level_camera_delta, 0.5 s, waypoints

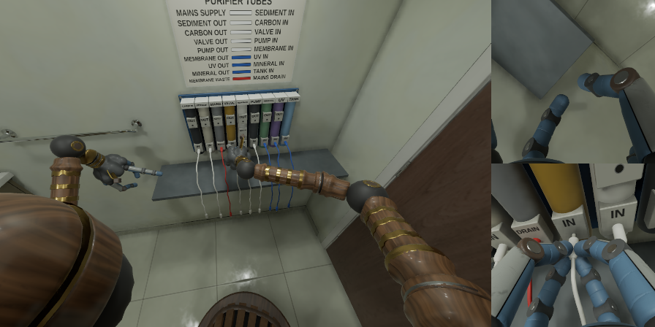R -69 592 711, -26 39 88, 56 81 -20, 8, tips 0 -14 179, 14 1 179, 0 13 179, -13 0 179. L -531 607 511, 21 94 28, 7 27 -96, 24, tips 0 22 179, 146 0 158, 0 -22 179, -146 0 157. Base. Head 15 44. Camera 1586, 0 70 72, 100 0 0

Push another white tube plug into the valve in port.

R499500512500500500492t500521486i471500480m500471479r530500479 L500500501t500500500i500500500m500499500r501500500 B500500500 E499500
